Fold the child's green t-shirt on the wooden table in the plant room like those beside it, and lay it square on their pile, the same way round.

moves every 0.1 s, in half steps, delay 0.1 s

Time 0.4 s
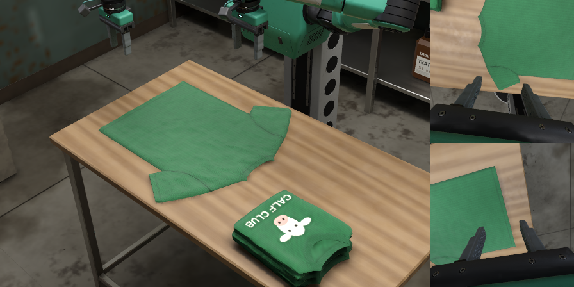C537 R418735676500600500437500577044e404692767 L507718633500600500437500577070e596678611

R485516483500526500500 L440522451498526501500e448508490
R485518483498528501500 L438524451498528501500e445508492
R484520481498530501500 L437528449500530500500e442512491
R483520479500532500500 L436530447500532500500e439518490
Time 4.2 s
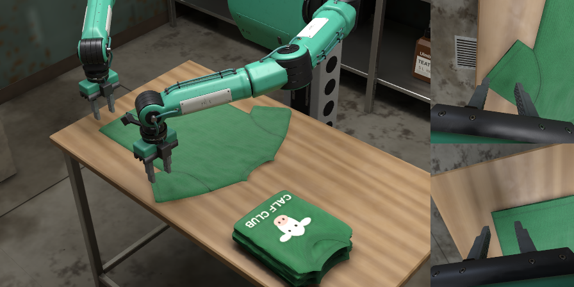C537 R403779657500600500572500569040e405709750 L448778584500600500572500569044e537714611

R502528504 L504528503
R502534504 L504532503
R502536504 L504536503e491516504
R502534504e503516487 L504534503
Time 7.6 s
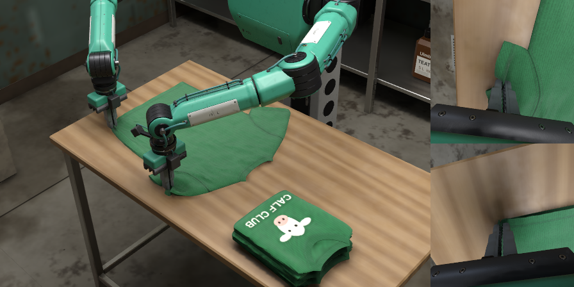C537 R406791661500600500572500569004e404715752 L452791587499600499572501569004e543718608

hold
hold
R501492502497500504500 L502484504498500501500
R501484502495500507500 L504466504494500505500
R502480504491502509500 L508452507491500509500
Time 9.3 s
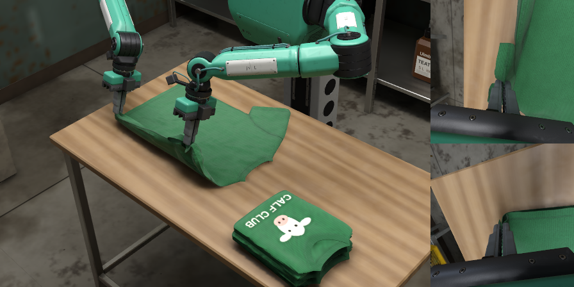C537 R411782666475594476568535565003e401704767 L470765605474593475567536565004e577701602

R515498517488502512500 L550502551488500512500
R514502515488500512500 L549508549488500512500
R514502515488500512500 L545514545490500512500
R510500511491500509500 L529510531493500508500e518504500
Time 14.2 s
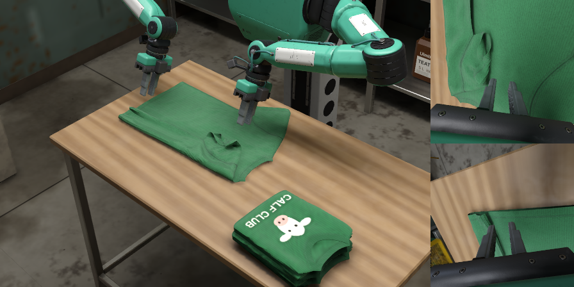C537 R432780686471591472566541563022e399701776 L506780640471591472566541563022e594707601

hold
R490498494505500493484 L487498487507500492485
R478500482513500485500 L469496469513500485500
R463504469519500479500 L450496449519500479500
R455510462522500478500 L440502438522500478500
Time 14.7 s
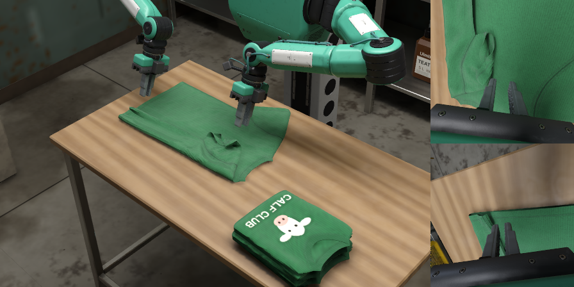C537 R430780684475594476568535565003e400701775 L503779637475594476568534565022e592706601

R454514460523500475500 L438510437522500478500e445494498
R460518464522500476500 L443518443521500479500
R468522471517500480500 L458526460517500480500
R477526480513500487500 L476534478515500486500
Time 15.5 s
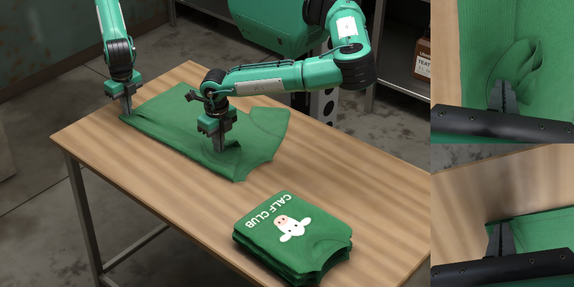C537 R417790674500600500572500569003e401709763 L488789622500600500573500569003e576709601

R520502522 L535500534
R520500523 L537500538
R520500523 L540498540
R523498524 L543498541e522496500
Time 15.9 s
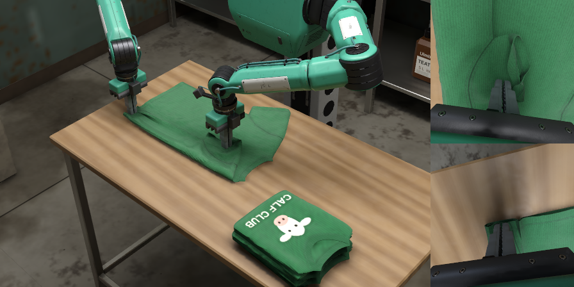C537 R421790677500600500572500569003e400709765 L494789628499600500572500569003e580710600

R526498525 L543498541e521494501
R526498525 L541498542
R527498527 L539498543
R526496530 L537496539
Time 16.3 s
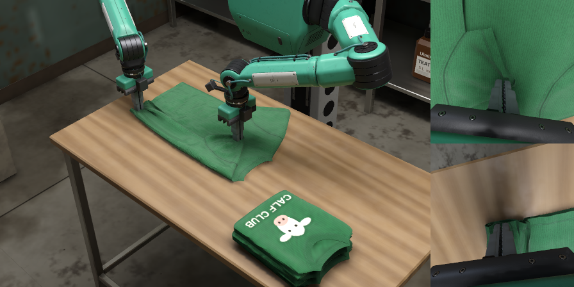C537 R426790682500600500572500569003e400708768 L502789636499600500572501569003e585709601

R529492531 L533492535
R528486529 L528488529
R520488517 L518492518
R508494507
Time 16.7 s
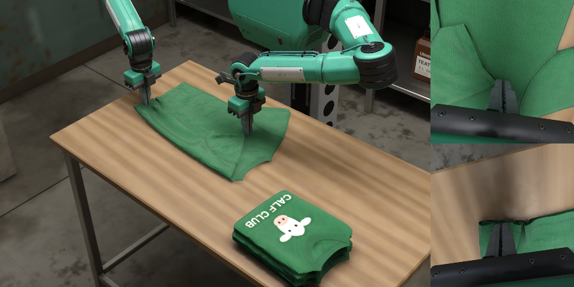C537 R431789688500600500572500569003e399707771 L509788643499600500572500569003e589709601

hold
hold
hold
hold
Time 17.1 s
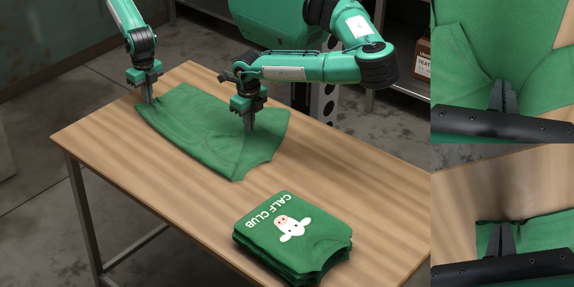C537 R432788688500600500572500569003e399707772 L510788644500600500572500569003e589709601

R493496495e503492492
R484494486e502496490
R480500483e501506488
R485510487e501510488
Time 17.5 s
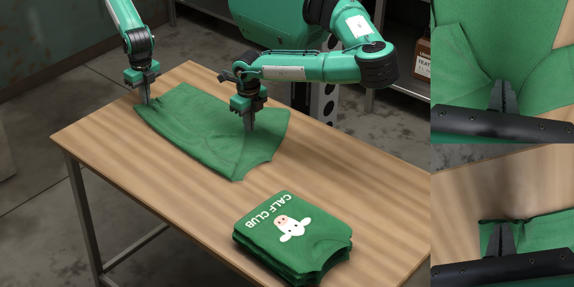C537 R430788686500600500572500569003e399706771 L510788644500600500572500569003e589709601

R491514491
R496514496
R497510499
R496504497
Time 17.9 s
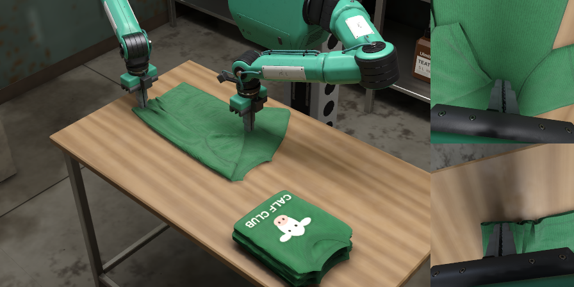C537 R428791684500600500572500569003e400708769 L510788644500600500572500569003e589709601

R491502491
R484502486
R479502479
R475502477
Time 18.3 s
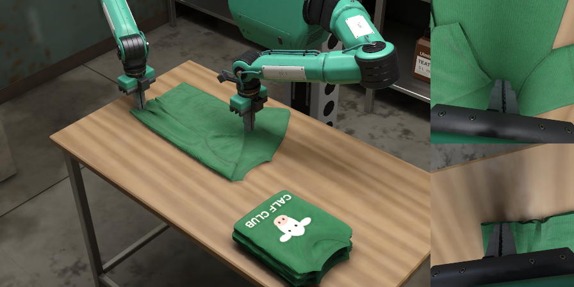C537 R425791681500600500572500569003e400709767 L510788644500600500572500569003e589709601

R474500475
R472500476
R472502476
R475502477
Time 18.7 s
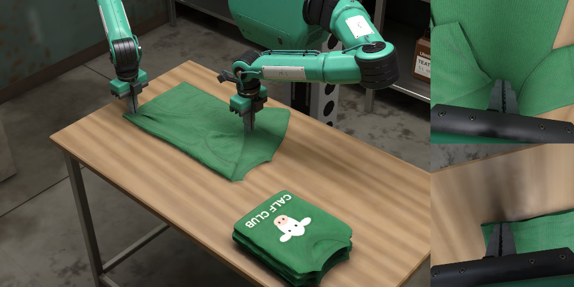C537 R420791676500600500572500569003e400709764 L510788644500600500572500569003e589709601

R479502481
R483502484
R486500489
R490500494
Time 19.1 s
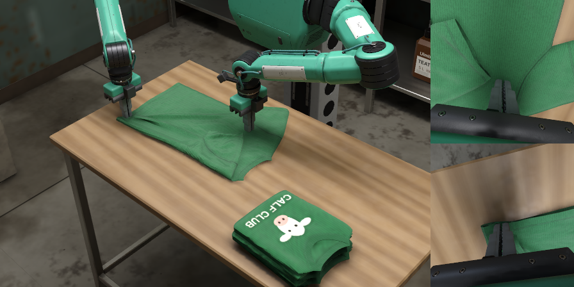C537 R416791672500600500572500569003e401711761 L510788644500600500572500569003e589709601

hold
hold
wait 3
R501494502500500500529 L501496502500500500531
R501484502 L504496503
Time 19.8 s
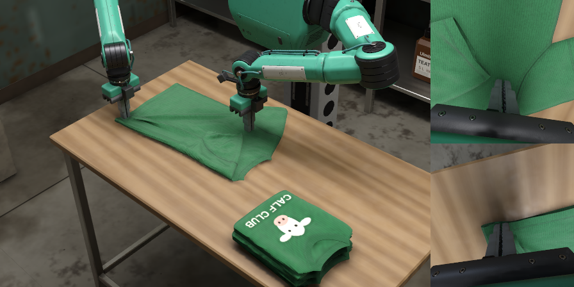C537 R415791672500600500572500569003e401711761 L510788644500600500572500569003e589709601

R502472504 L505494506
R506460508 L506494508
R518456518e500474513 L507492510
R529458528e499470521 L509492509
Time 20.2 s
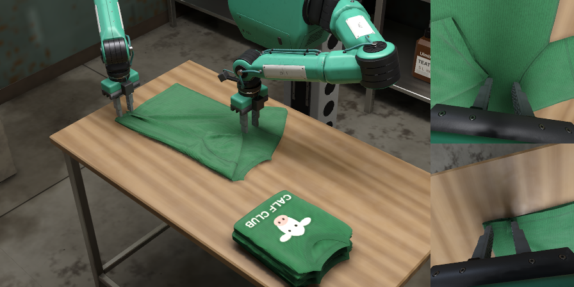C537 R416785672500600500572500569032e401707763 L511787645500600500572500569034e590709601

R544466543 L509490509
R557476557 L510490511
R568486569 L510490511
R575492575 L512492510
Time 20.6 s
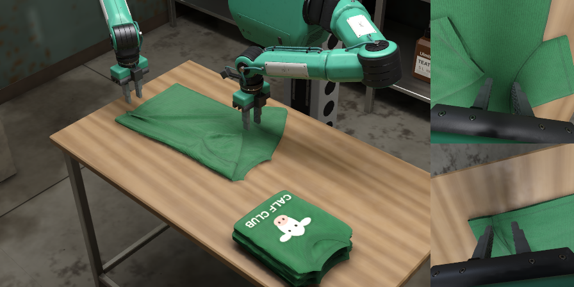C537 R424779680500600500572500569032e401703768 L512785646500600500572500569034e591708601

R577498578e494492538 L512492510
R577502578e496492533 L512492510
R575506575e496496529 L509490509
R570510568e498498519 L509492509
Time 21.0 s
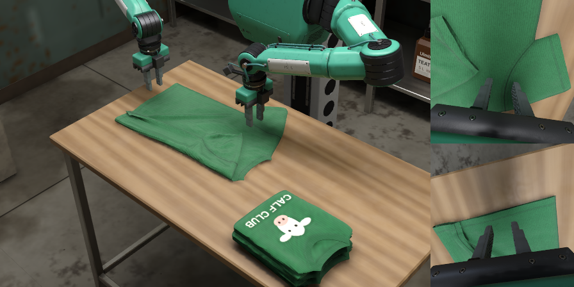C537 R440778696500600500572501569032e399701777 L515784648500600500572500569034e592707601

R561512559 L508492507
R548510548 L508494507
R535510534 L505496506
R525508523 L503496505
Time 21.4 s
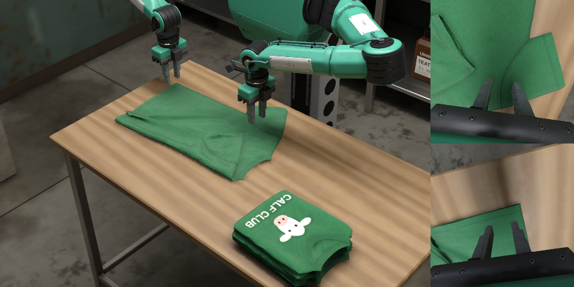C537 R452780708500600500572500569032e399700780 L516782650500600500572500569034e593707601

R512504512 L502496504
R504500504
hold
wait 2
R501500502 L501500502e492494502
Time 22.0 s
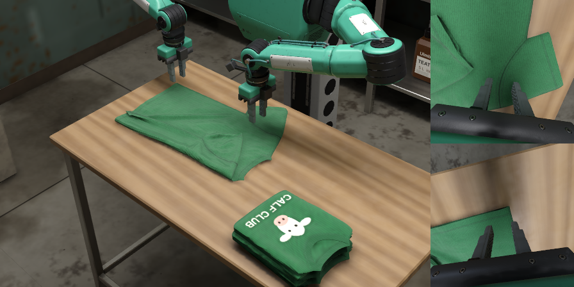C537 R455782711500600500572500569032e399701781 L516782650500600500572500569034e593707601

Le496490500
Re499492494 Le493490499
hold
Re498488492 Le492488497
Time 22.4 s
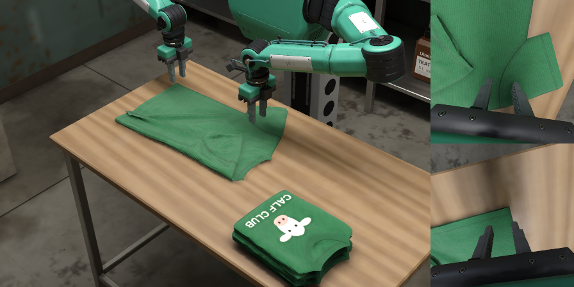C537 R455782711500600500572500569032e399700780 L516782650500600500572500569034e592705601

R501502502e498488492 Le490486498
Re497484490 Le489482496
R501502502e497488490 Le489484496
Re497484490 Le487480497
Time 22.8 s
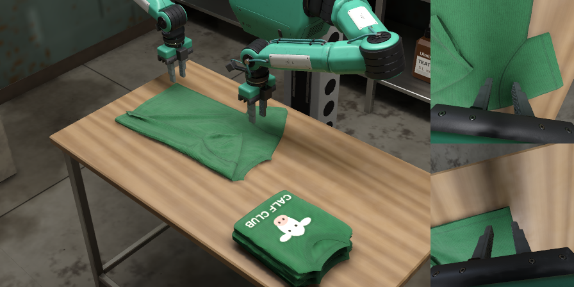C537 R455782711500600500572500569032e398698779 L516782650500600500572500569034e591702601

Re497486490 Le490480498
Re499484489 Le487480497
R501500502e499484489 Le486480498
Re499482489 Le486480498
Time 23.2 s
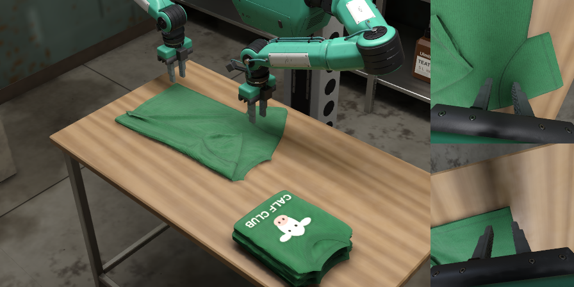C537 R455782711500600500572500569032e398693776 L516782650500600500572500569034e589697600

Re499486489 Le487482497
Re499484489 Le486480498
Re499482489 Le486478498
Re501482488 Le486478498
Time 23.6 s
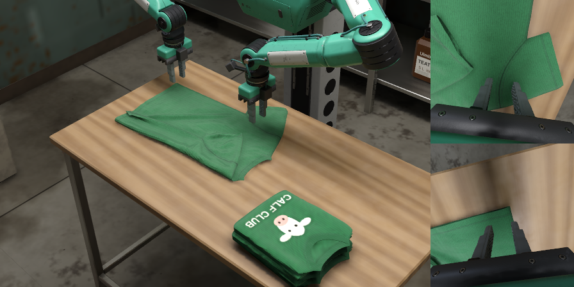C537 R455782711500600500572500569032e398689774 L516782650500600500572500569034e586692600

Re501484488 Le487478500
Re499482489 Le485478501
Re502484490 L501498502e485480501
Re503488492 Le489484501
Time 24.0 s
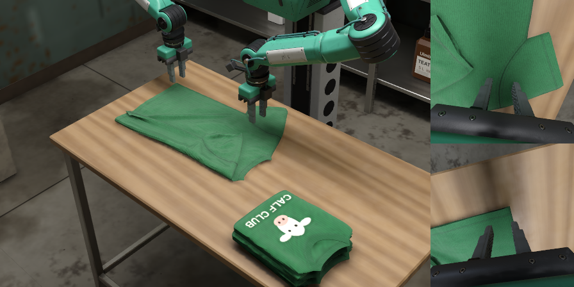C537 R455782711500600500572500569032e398686772 L517782650500600500573500569034e584689600

Re501488493 Le492488502
R501496502e502488495 L501496502e492488502
Re502492495 Le489486501
Re502492495 Le491488500
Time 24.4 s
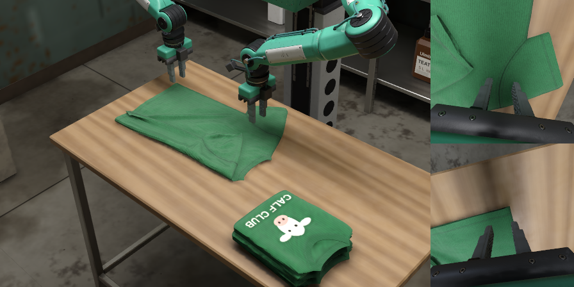C537 R455782711500600500572500569032e398684771 L517782650500600500573500569034e583686600

Re500492496 Le494492501
R501496502e501494497 L501496502e496496502
hold
hold
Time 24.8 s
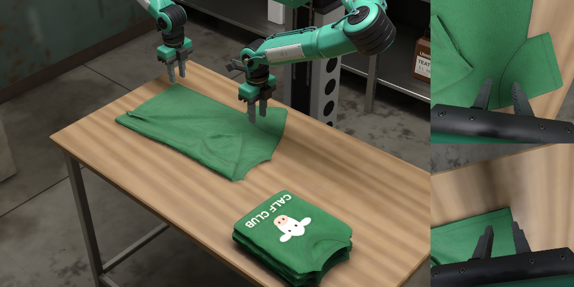C537 R455782711500600500572500569032e399682770 L516782650500600500572500569034e582683600

hold
hold
hold
L504498503
R499498503 L510496511
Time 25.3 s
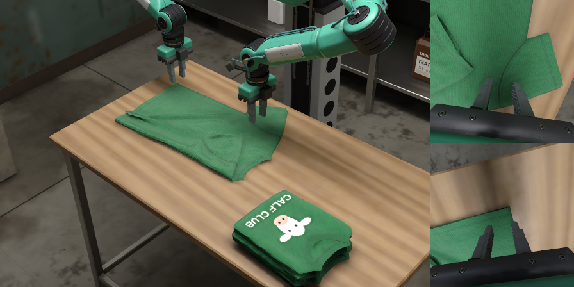C537 R455782711500600500572500569032e399682770 L516782650500600500573500569034e582684600

R498500505 L521496521
R496502506 L533496535
R497504508 L545496545
R496508506 L549500549
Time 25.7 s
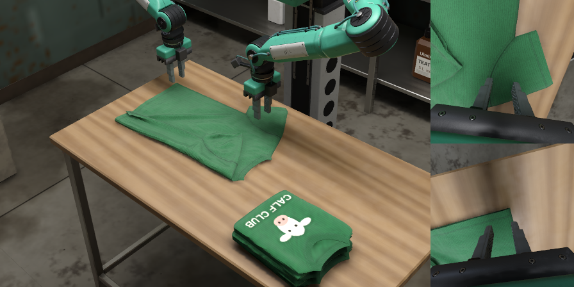C537 R455782712500600500572500569032e398682771 L523782656500600500573500569034e584685600

R496510506 L549504549e504516503
R496514506 L545510547
R497518508 L538514541
R498520505 L532518533
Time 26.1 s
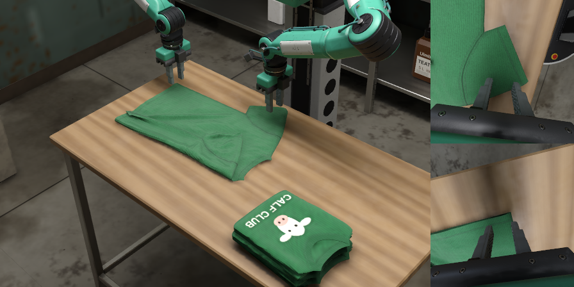C537 R454785713500600500572500569032e398684772 L531783665500600500573500569034e585688600

R498520505 L526522525e508534507
R499520503 L517526516e512536507
R499520503 L510526511e511534508
R501518502 L505520506e506520504
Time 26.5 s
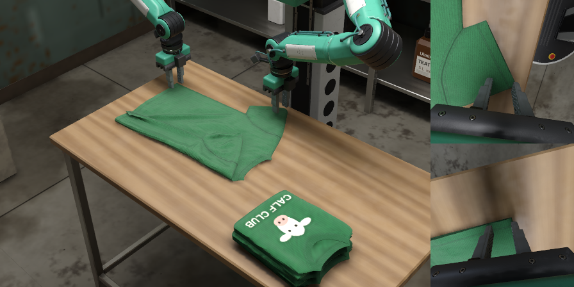C537 R453790713500600500572500569032e399686772 L536789669500600500573500569034e587695602

R501510502 L502512504e501510502
R501504502 L501506502
hold
R501504502500500500500
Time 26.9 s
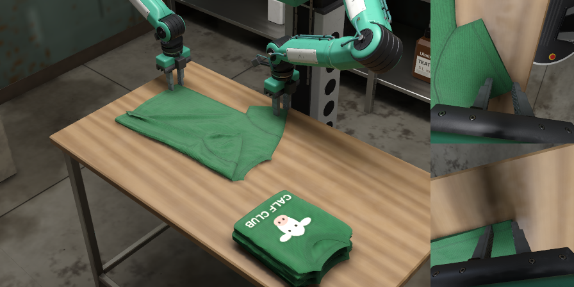C537 R453791713500600500572500569032e399688771 L536791670500600500573500569034e588699602

hold
hold
L500502500
hold
L501502502
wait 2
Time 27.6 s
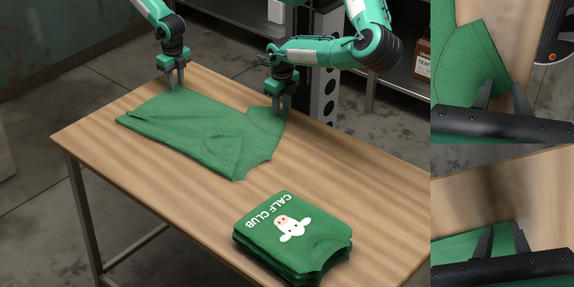C537 R453791713500600500572500569032e399688771 L536791670500600500573500569034e588699602

hold
R498502501500500500490 L497500499500500500490
R496502497500500500490 L496500496500500500490
hold
hold
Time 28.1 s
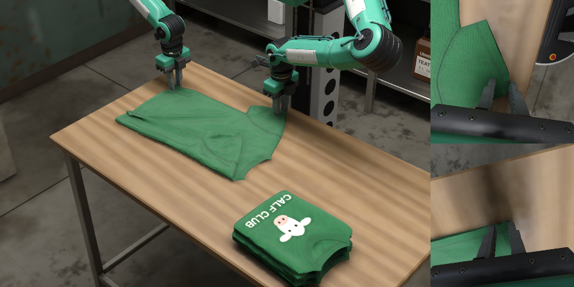C537 R453791713499600500572501569021e399688771 L535791669500600500573500569024e588698602

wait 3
R496502497500500500491 L497502499499500498490
R494502496 L496502496499500498490
L496500497500500500500
R497502499500500500504 L499500498500500500503
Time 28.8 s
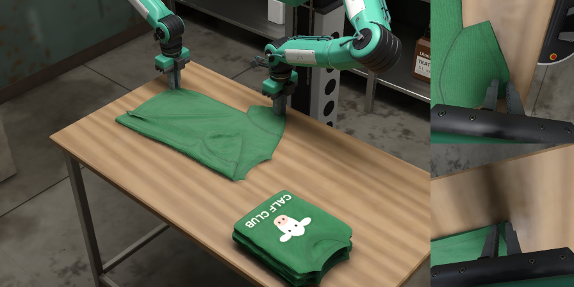C537 R452791712500600500572501569012e399688771 L535791668500600500573500569014e587698602

hold
hold
L501502502
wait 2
R497502499500500500492 L497500499500500500491
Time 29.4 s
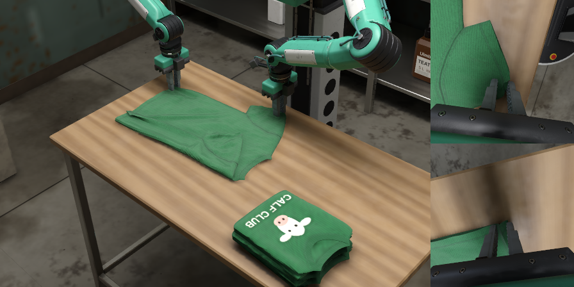C537 R452791712500600500572500569016e399688771 L535791668500600500573500569017e587698602

R494502496500500500492 L496500496500500500491
R494502496500500500492 L496502496
R497502499500500500495 L496502497500500500495
hold
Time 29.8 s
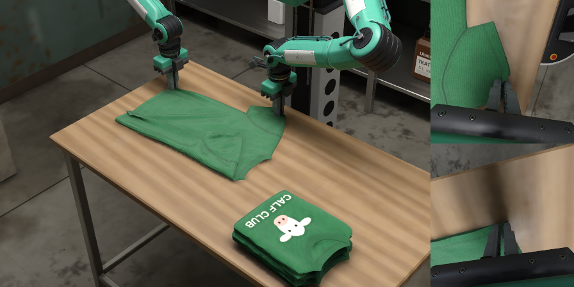C537 R451791711499600500572500569007e399688771 L534791668500600500573500569006e587698602

hold
hold
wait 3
R500494500503500496500 L499482498501500497500
R500488500505500493500 L498464496504500496500
